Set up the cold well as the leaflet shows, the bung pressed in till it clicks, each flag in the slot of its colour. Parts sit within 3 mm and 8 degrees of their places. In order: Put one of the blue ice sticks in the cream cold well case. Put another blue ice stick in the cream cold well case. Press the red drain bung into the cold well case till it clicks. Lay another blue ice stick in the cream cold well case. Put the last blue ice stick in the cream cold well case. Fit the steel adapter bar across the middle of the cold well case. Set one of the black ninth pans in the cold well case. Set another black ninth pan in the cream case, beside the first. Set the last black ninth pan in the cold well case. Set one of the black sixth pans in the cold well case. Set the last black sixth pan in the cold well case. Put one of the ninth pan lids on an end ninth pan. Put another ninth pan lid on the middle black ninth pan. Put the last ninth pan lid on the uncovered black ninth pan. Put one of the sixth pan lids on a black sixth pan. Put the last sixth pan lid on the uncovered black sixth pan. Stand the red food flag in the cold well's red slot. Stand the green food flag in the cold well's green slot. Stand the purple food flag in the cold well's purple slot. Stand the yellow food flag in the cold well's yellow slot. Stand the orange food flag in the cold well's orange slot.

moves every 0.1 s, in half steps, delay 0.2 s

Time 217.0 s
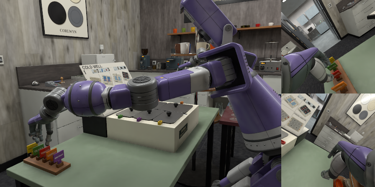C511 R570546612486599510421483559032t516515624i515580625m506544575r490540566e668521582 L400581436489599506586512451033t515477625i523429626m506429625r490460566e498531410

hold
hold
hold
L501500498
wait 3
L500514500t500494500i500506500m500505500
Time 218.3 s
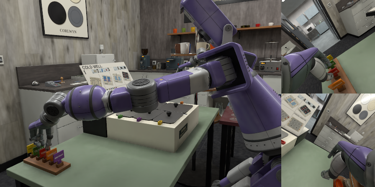C511 R570546612486599510421483559032t516515624i515580625m506544575r490540566e668521582 L400588436489599506586512451018t515470625i523437626m506436625r490460566e498534412

L500508500t500495500i500507500m500505500
L500502500t500495500i500507500m500505500
Lt500495500i500507500m500505500
Lt500495500i500505499m500505500
Lt500495500m500505500
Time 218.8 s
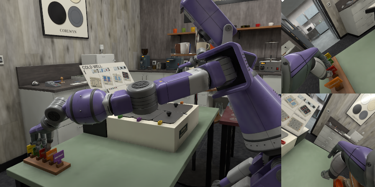C511 R570546612486599510421483559032t516515624i515580625m506544575r490540566e668521582 L400590436489599506586512451004t515464625i524446626m506443626r490460566e498535412

Lt500498499i500503499
L500498500t500493497i499506498m500502498r500500499
L500488500t501487495i498509497m500504497r500500497e499486495
L500476500t501483494i497509497m500505497
L500468500r500500497
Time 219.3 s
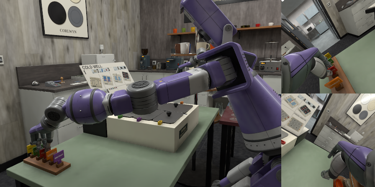C511 R570546612486599510421483559032t516515624i515580625m506544575r490540566e668521582 L400589436489599506586512451000t515462624i525448626m506446625r490460565e498534412

L502464501i497509496r500500497
L510458506498500499500t502485495
L524456514499500497500m499506497r500500497
L548466529500500496500
L569476544500500496500i497508497r500499497
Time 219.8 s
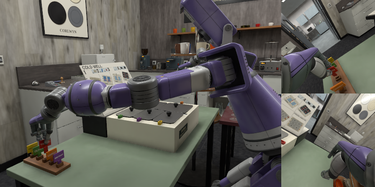C511 R570546612486599510421483559032t516515624i515580625m506544575r490540566e668521582 L402579437490599506587511451000t515462624i524449626m506446625r490460560e499529406

L585478553500500493500
L592476557500500493500
L595472559500500493500t503485495i498509497r500499498
L593472558501500491500
L594472561501500491500
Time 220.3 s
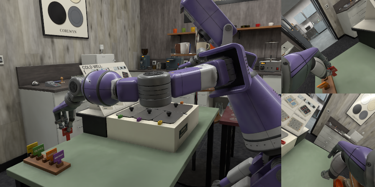C511 R570546612486599510421483559032t516515624i515580625m506544575r490540566e668521582 L427571453495600505587507452000t515461624i524448626m506446625r490458556e507524391

L592472560501500491500
L594470561501500491500e503486495
L594472561500500493500e496484502
L595472559498500492500e493490508
L590474556499500490500
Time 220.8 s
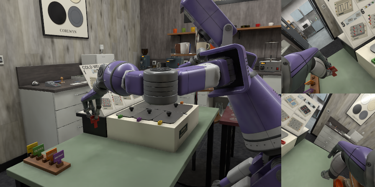C511 R570546612486599510421483559032t516515624i515580625m506544575r490540566e668522582 L450565467500600505588502452000t515462625i524449626m506446625r490458556e510521388

L574478549
L559482545500500493500
L549482555
L546482572499502495500
L546480586500500493500
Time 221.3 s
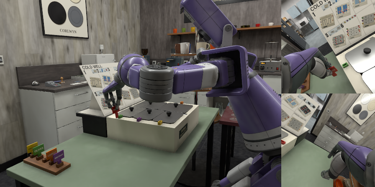C511 R570546612486599510421483559032t516515624i515580625m506544575r490540566e668522582 L469559481506600505588497453000t515462625i524449626m506446625r490458556e505520394

L549480594500500493500e456494590
L550480600500500493500e459490596
L552482601500500493500e465486605
L550488600500500493500e473490603
L550494600500500493500e482492608
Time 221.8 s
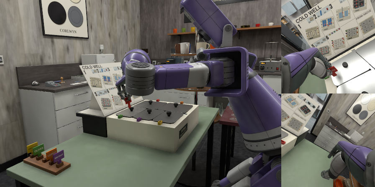C511 R570546612486599510421483559032t516515624i515580625m506544575r490540566e668522582 L483553509513599504588491453000t515462625i524449626m506446625r490458556e494519418

L552500601500500493500e489496608
L551500602501500494500e498494608
L552500601501500494500t504485494i497510496r500499500
L552498603501500494500
L553500602500498493500
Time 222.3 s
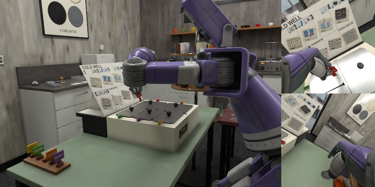C511 R570546612486599510421483559032t516515624i515580625m506544575r490540566e668521582 L495553533519598504587485453000t515462625i524449626m506446625r490458556e492517447

L552502601500498493500
L552504601501500494500e537492599
L549506597501500494500
L547512593500500496500
L544520589500500496500
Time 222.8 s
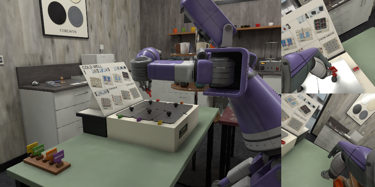C511 R570546612486599510421483559032t516515624i515580625m506544575r490540566e668521582 L509554560526597503586479454000t515462624i525449626m506446625r490457556e500516475

L533522566502500497500e541496557
L523520544e528486535
L509512520e510488511
L501504505
hold
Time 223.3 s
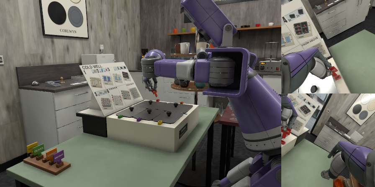C511 R570546612486599510421483559032t516515624i515580625m506544575r490540566e668521582 L517558576528596503586476454000t515462624i525449626m506446625r490457556e510514489

L500498500501500498500
hold
L500500500500498500500
L501504498498496499500
L502506497498492499500e502490501
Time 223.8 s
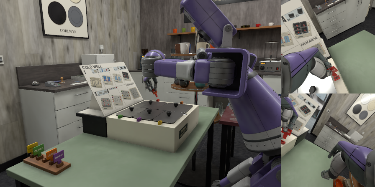C511 R570546612486599510421483559032t516515624i515580625m506544575r490540566e668522582 L517558576529596504586476454000t515462624i525449626m506446625r490457556e510515489

L505510496498486496500e503482502
L505510496496482495500
L505510496496484495500
L504508498497488498500
L501510498498494499500
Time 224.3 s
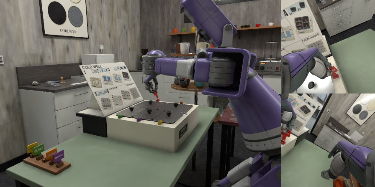C511 R570546612486599510421483559032t516515624i515580625m506544575r490540566e668521582 L519561575531595505590472466000t515462624i525449626m506446625r490457556e511513490

L501512498
L498508499
L496504500
L494502499
hold
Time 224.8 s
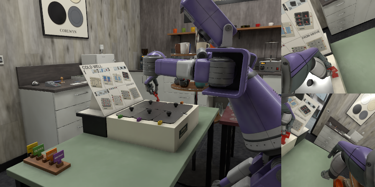C511 R570546612486599510421483559032t516515624i515580625m506544575r490540566e668521582 L519563575532595505590472468000t515462624i525449626m506446625r490457556e511514490

L501500498501500510500
L508498498501502517500
L513498498502502520500
L513498498501502522500
L514500499501502526500
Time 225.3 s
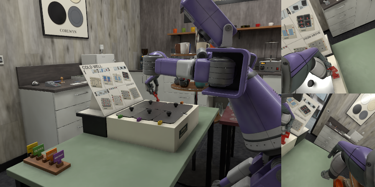C511 R570546612486599510421483559032t516515624i515580625m506544575r490540566e668521582 L519563575520598506593483467000t515462624i525449626m506446625r490457556e511513490

L518502501501502529500
L521502501502502532500
L519502500501502529500e518504517
L512502500500500519500e512510512
Le506506506
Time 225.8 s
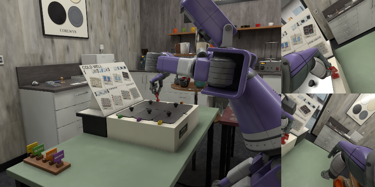C511 R570546612486599510421483559032t516515624i515580625m506544575r490540566e668521582 L523563575494600507593508465000t515462624i525449626m506446625r490457556e515511494

hold
hold
L503504499
L503508499
L502510501
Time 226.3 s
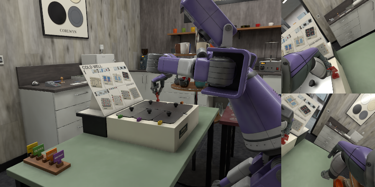C511 R570546612486599510421483559032t516515624i515580625m506544575r490540566e668521582 L523564575493600507594509466000t515462624i525449626m506446625r490457556e516512495

L500508500e497518498
hold
hold
hold
hold
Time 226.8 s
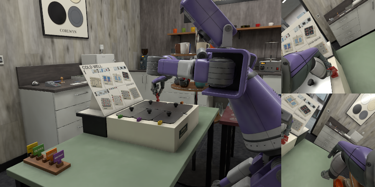C511 R570546612486599510421483559032t516515624i515580625m506544575r490540566e668522582 L523565575493600507593509466000t515462624i525449626m506446625r490457556e516514495

Lt502492498i498505498m500503499
L500498500t500501500i500501500m500501500
Li500499500m500499500
L500498500t500501500i500498500m500498500
L500496500t500501500i500497500m500497500
L500492500t500502500i500497500m500497500
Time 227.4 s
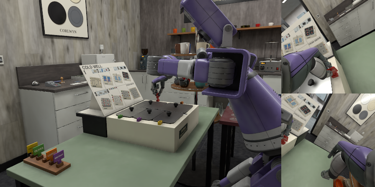C511 R570546612486599510421483559032t516515624i515580625m506544575r490540566e668522582 L523564575493600507593509466003t515464625i525447626m506445625r490457556e516514495

L500478500t500508500i500488500m500492500r500502504
L500464500t500513500i500485500m500487500r500501505
L498458496i499485500m500488500r500501505
L494460487r500501506
L482476464
